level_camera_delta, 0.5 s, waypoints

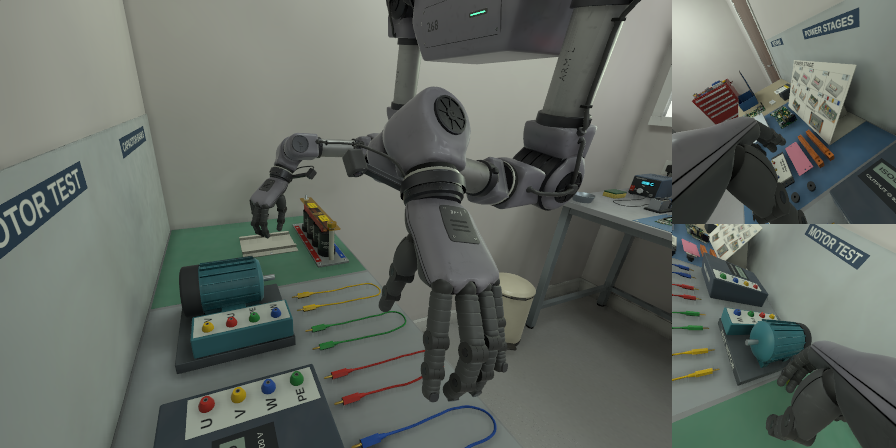R -167 351 787, 1 100 -1, -56 0 -83, 38, tips 15 21 124, 23 73 125, 5 73 126, -11 40 66, -27 37 59. L 79 224 245, -19 98 -7, -26 1 96, 96, tips 15 12 123, 26 -105 124, 5 -106 125, -16 -106 122, -40 -102 103. Base. Camera 499, 1 39 92, 100 -2 0

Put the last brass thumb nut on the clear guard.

R375566431501527501501t500500500i500500500m500500500r500500500l500500499 L500500500500500500500 B500500500
